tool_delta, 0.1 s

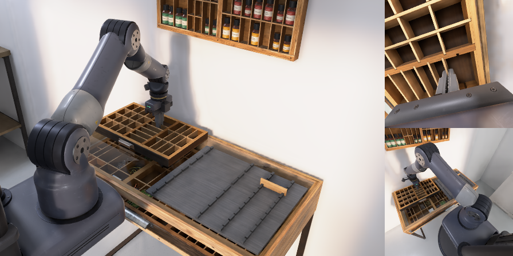R -112 755 1288, 0 100 0, 60 0 80, 3. Base. Camera 780, 1 51 86, 100 -3 0

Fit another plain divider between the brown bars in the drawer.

R500500504500500500514 B500500500
